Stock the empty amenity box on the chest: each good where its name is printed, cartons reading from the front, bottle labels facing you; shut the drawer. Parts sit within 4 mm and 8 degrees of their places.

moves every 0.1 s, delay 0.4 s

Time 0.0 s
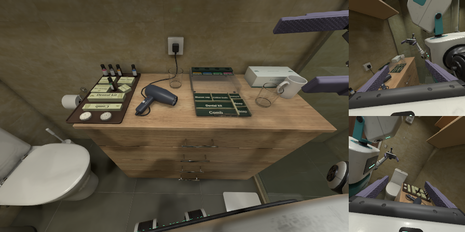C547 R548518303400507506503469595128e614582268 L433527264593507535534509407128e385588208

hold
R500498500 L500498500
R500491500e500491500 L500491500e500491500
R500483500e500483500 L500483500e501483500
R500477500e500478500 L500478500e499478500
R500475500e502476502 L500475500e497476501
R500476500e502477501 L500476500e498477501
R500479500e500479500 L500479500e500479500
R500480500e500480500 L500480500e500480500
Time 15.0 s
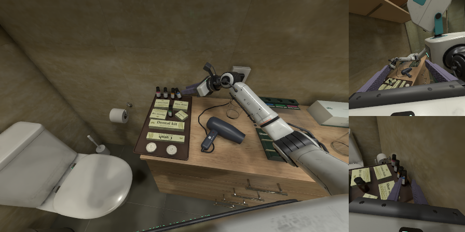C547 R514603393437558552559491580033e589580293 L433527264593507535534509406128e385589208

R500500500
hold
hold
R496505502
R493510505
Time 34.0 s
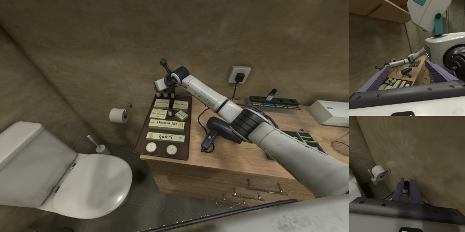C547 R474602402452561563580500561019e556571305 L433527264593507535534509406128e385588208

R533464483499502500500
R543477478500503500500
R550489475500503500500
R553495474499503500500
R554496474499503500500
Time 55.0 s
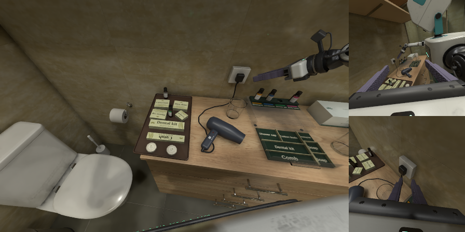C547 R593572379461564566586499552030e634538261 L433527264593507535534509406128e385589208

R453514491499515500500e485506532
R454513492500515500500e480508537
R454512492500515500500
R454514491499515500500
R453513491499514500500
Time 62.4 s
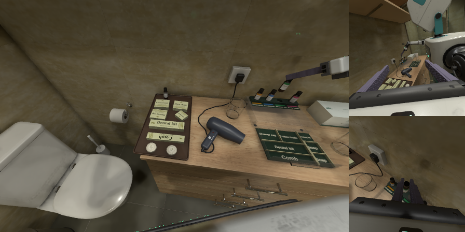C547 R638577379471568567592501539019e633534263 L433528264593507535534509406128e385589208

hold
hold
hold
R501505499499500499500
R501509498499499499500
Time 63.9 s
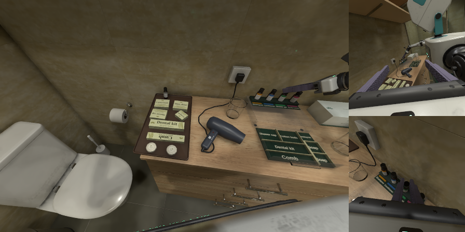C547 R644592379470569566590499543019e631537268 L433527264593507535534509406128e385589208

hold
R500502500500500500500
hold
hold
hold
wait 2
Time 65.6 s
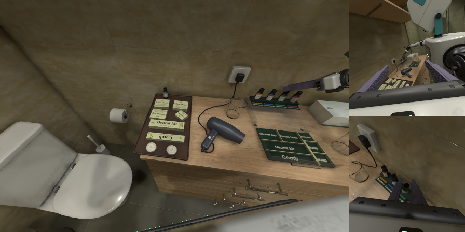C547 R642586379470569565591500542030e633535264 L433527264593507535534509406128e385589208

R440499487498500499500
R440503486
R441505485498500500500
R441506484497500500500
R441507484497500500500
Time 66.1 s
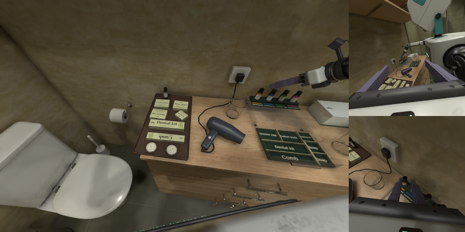C547 R613582373472572564591499541030e636536255 L433527264593507535534509406128e385589208

R442507483498500500500
R443507481498500500500e494495518
R444507480497501500500e492493523 Le502499499
R444508479e488493526
R444508478498500499500
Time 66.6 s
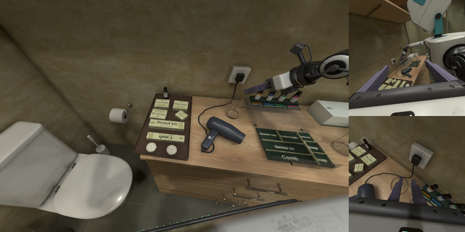C547 R581584364473574561591499541030e635536258 L433527264593507535534509406128e385589208

R445507477498500499500
R445508476497501500500
R446508475
R447509473498500499500e466493542
R447511472498500499500e460494543
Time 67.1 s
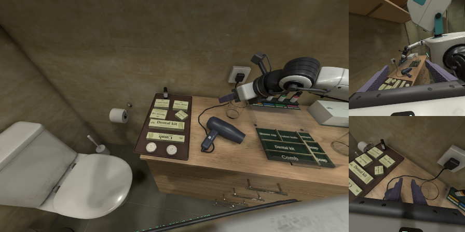C547 R550588353475577559591499540030e628532274 L433527264593507535534509406128e385588208

R448514472498501500500e452499542
R450517472498501500500e447503539
R450518471498500500500e444506534
R450518470498500500500e438511529
R451518469498500499500e437511524
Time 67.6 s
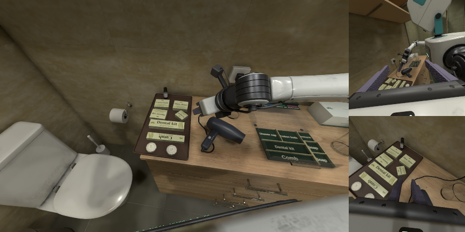C547 R520594338477579556592499539030e607530297 L433527264593507535534509406128e385589208

R452517469498500499500
R456517471
R462514476498500500500
R471510481
R479507486
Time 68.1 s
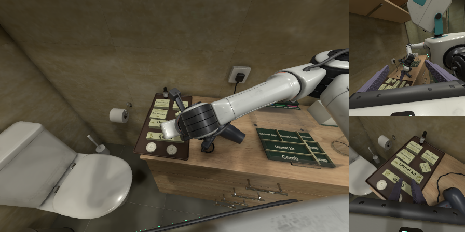C547 R493604322478582553592499538030e573535312 L433527264593507535534509406128e385589208

R489504492
R496501498
hold
R500500500
R500500500500500500528
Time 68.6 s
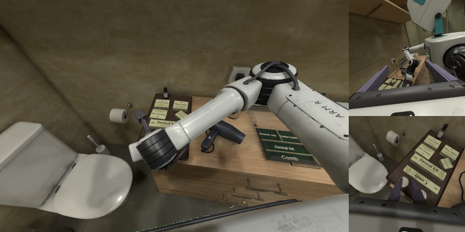C547 R476610311479583552592500538030e554541312 L433528264593507535534509406128e385589208

R499502501
R498504503e498498500
R497506504
R497506504
R497507504
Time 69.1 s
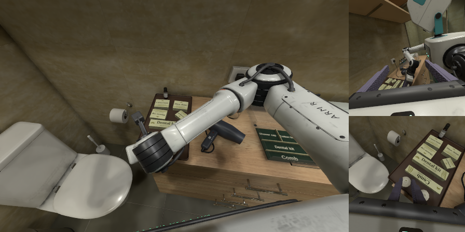C547 R476610311479583552593500538031e554541312 L433528264593507535534509406128e385589208

R498507504
R499506502
R500505501
R499507502
R499508503
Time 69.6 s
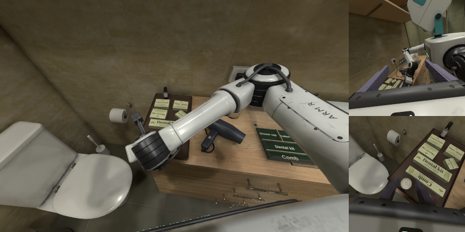C547 R474613313479583552592500538058e553542312 L433527264593507535534509406128e385588208

R499505502
hold
hold
R500500500500500500485
hold
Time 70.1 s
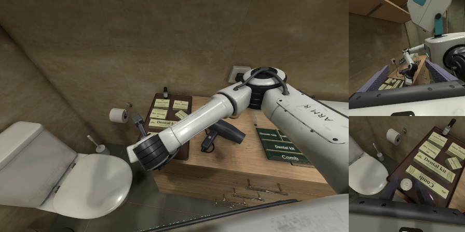C547 R474617314479583552592500538058e553544312 L433527264593507535534509406128e385588208

hold
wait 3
R503490501500500500497
R509481504500501500500
R519478511500502500500
R530480517500504499500
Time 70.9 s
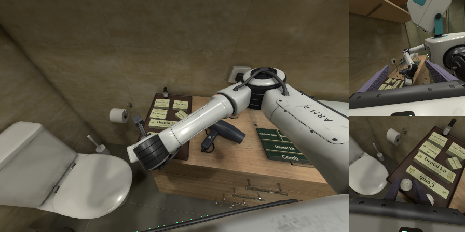C547 R474617314479583552592500538044e553544312 L433527264593507535534509406128e385588208

R540481521500505498500e538483499
R545482523500506498500e544482496
R547482524500506498500e545486492
R547483523501506498500e544487489
R547483522501506498500e544487486
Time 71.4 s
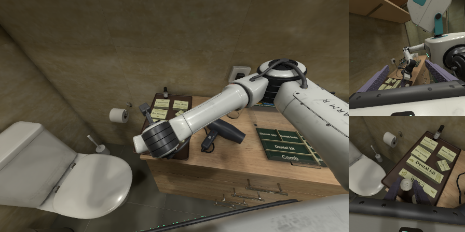C547 R484607319482583553594499534044e567537313 L433527264593507535534509406128e385588208

R548482521500506498500e544488482
R549483519500507498500e543491480
R550485518500507498500e541494477
R552489516501507498500e540496474
R553495514500507498500
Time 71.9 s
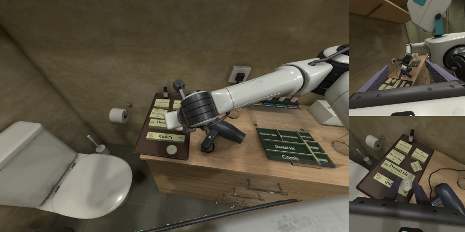C547 R510597332490583555597496524044e593529306 L433527264593507535534509406128e385589208

R554497511500507498500
R555499508500507497500
R556500504500508497500
R556500501500508498500
R555500497500507498500
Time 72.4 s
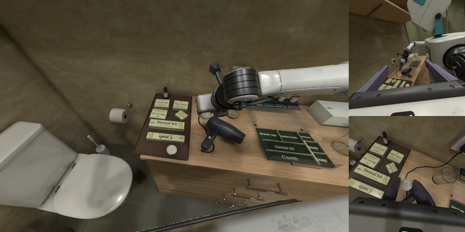C547 R538591341499583556599493511044e615529290 L433527264593507535534509406128e385589208

R555500493500507497500
R554501490500507497500
R554502487500507498500
R553505483500507498500
R551508480500507498500
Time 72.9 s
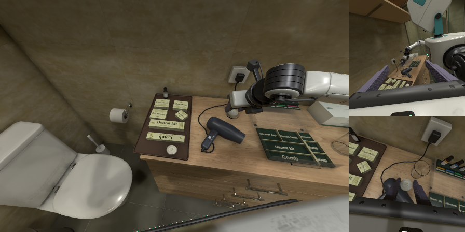C547 R569591342510583555599489498044e631533269 L433527264593507535534509406128e385589208

R550509479500507498500e506511450
R549509477500507498500e503513450
R548509475499507498500e500512451
R547510473499506498500
R547509472499506498500
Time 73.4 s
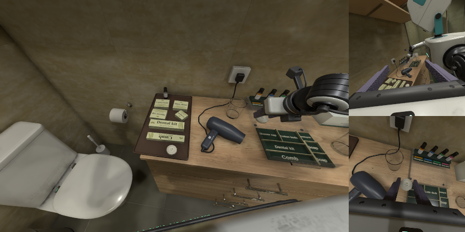C547 R598594333520582553598486485044e638539241 L433527264593507535534509406128e385589208

R547509471500507498500
R546509470500506498500e487504455
R544509469499506498500e485506461
R540508472499506499500
R534507476499505499500
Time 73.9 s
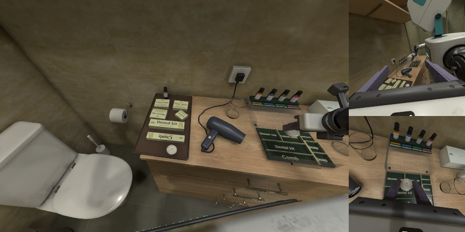C547 R622598321528582550595483475044e636542220 L433527264593507535534509406128e385588208

R527506481499504499500
R520503487
R510502493500501499500
R503501498
hold
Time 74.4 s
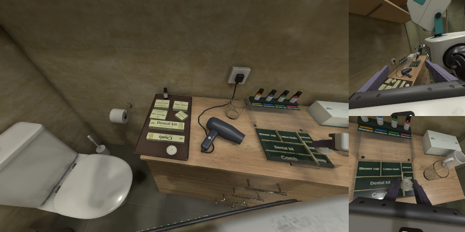C547 R647604304536582545591480464044e628545198 L433528264593507535534509406128e385589208

hold
R499507499
R499513499
R499516499e499507498
R499516499e499508499
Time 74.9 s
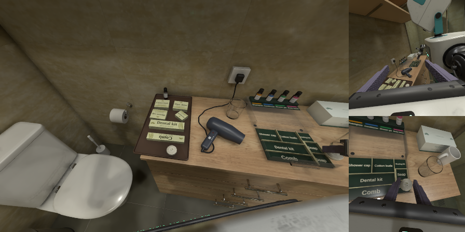C547 R651605302537581545590479463044e628544196 L433528264593507535534509406128e385589208

R500513500e500505500
R500510500e501500502
R500507500
R500505500
hold
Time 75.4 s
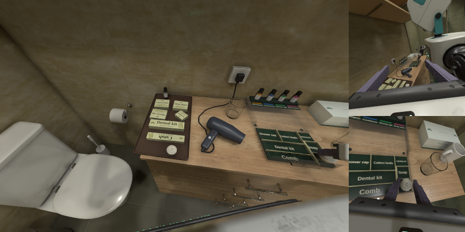C547 R650611301537581545590479463044e627546197 L433527264593507535534509406128e385589208

hold
R500501500500500500506
hold
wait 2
R500500500
hold
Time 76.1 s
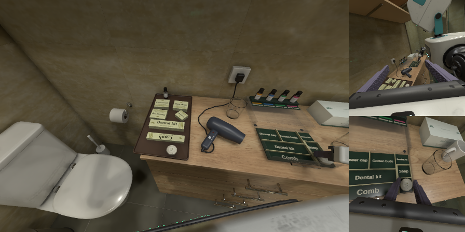C547 R650614301537581545590479463044e628546197 L433527264593507535534509406128e385589208

hold
R496491502500499500500
R490483505500497500500
R478482512500493501500
R466485518499488502500e506499510
R458486522499485502500
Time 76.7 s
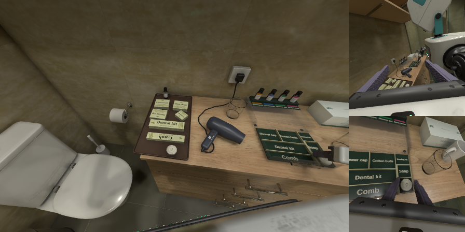C547 R649613301537581545591479463050e627546197 L433527264593507535534509406128e385589208

R454486523499484502500
R452486523499484502500
R451486523499483502500
R450486523498483503500e511500532
R450486521498483503500
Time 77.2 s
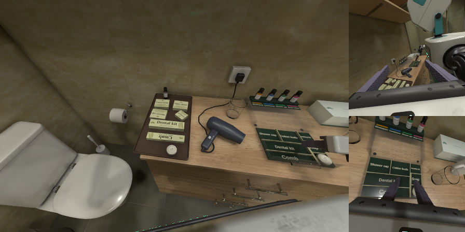C547 R633605310526582550596481482050e630544201 L433527264593507535534509406128e385588208

R450486520498483502500
R449486518498483502500
R448487516498483502500
R448489514498482502500
R447494513498482502500
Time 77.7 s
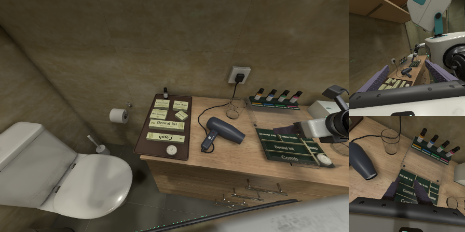C547 R603597323504585552597485517050e637542222 L433528264593507535534509406128e385589208

R446498511498482502500
R445500509498482501500
R445500506498482501500
R446500504498482501500
R446500502498482501500
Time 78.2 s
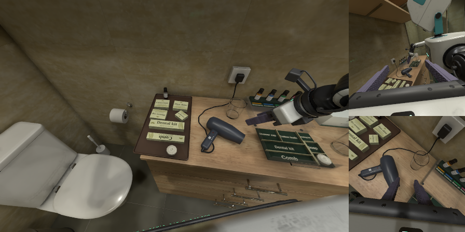C547 R574592330485587547587489549050e638537246 L433528264593507535534509406128e385589208

R445501500497482501500e480492544
R445503498497482501500e475490544
R446504496498482500500
R447507495498483500500
R449513494498484500500
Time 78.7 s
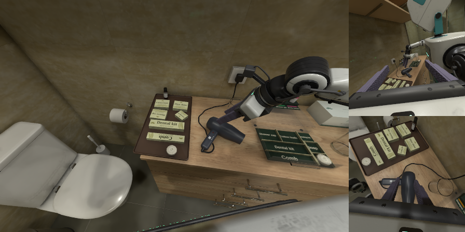C547 R547592332471589536568492573050e632535267 L433528264593507535534509406128e385589208

R451520493498484500500
R452523492498485500500e463505532
R454523492498485500500e464505528
R458521493498486500500
R464518493499489500500
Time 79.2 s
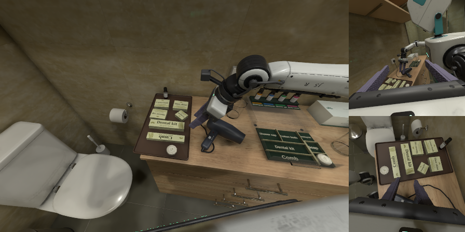C547 R515598329462591519537497593050e612532294 L433527264593507535534509406128e385588208

R472514494499491500500
R480510496499494500500
R489505499500497500500
R497502500
hold
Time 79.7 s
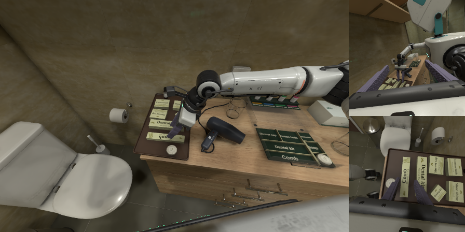C547 R493609324460592506514500599050e593536306 L433527264593507535534509406128e385589208

hold
R499504500500500501495
R497508500
R497510501
R497509501
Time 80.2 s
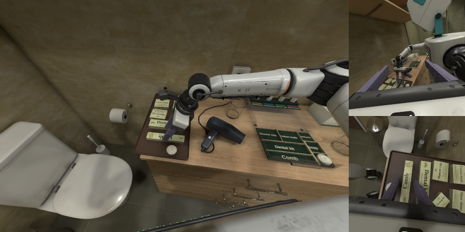C547 R490610324460592505512500599050e590537307 L433527264593507535534509406128e385589208

R497510500
R498511500
R499507500
hold
hold
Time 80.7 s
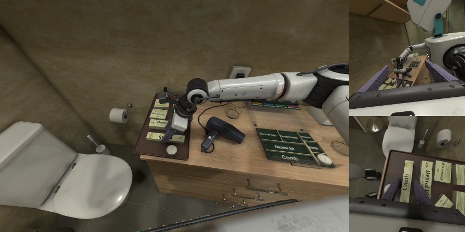C547 R489615324459591505512500599050e589539307 L433527264593507535534509406128e385589208

R500500500
hold
hold
R500500500500500500485
hold
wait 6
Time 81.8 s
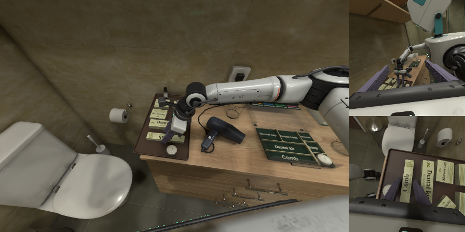C547 R489617324459591505512500599041e588541308 L433527264593507535534509406128e385589208

R504490502500503500500
R510479504500507500500
R520471506500514500500
R528468507500520500500e525479488
R535467510500525500500e527479485
R539469511500528500500e529482482
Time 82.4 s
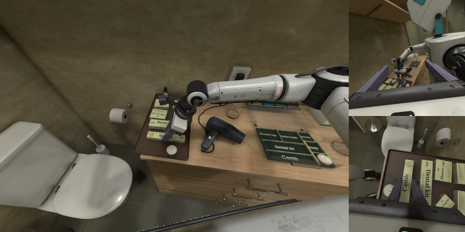C547 R491613325460591507517500599032e591539307 L433527264593507535534509406128e385589208

R541478510500529500500
R541486509499529500500
R541490509499529500500
R541491508500529499500
R541492505500529499500
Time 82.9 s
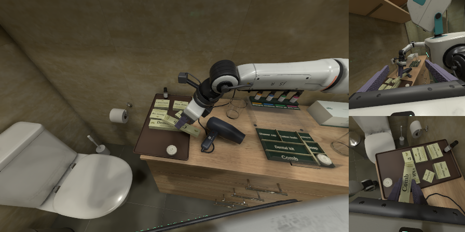C547 R510597330467591525560500580032e606529298 L433527264593507535534509406128e385589208

R542493504500529499500
R542495502500529499500e514497486
R542497500500529500500e511495486
R542497498500529500500e511497486
R543497496499529499500e512502487
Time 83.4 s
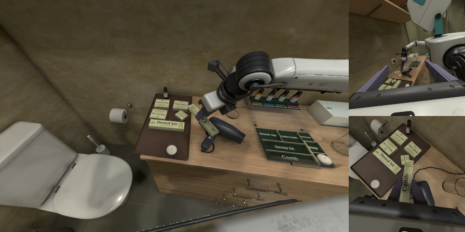C547 R533592334485591538593500537032e616528289 L433527264593507535534509406128e385589208

R543497494499529499500e510504488
R542498492500529499500e510501487
R542498490500529499500
R543499488500529500500
R543502487500529500500
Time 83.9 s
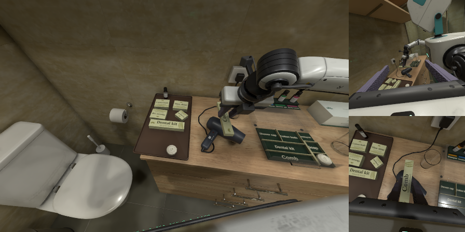C547 R556590333507591540598501482032e623528281 L433527264593507535534509406128e385589208

R543505485499529499500
R543506483499529499500
R543507481500529499500
R543511479500529499500
R543515478500529500500
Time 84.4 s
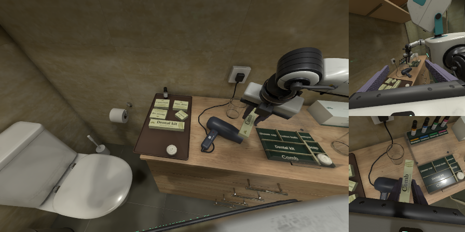C547 R580590326527591530574501433032e629531272 L433527264593507535534509406128e385588208

R543518478500529500500
R542521477499528499500
R538521479499525499500
R533518481500522499500
R525514485500518500500
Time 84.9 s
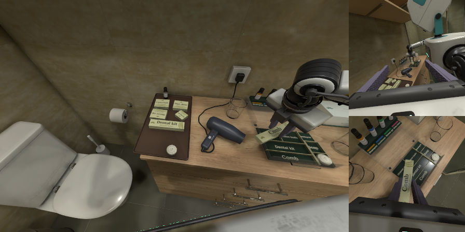C547 R604597315538592511527501404032e635535258 L433527264593507535534509406128e385588208

R518510490500513500500
R510505495
R503501498
R500500499500500499500
R500500500
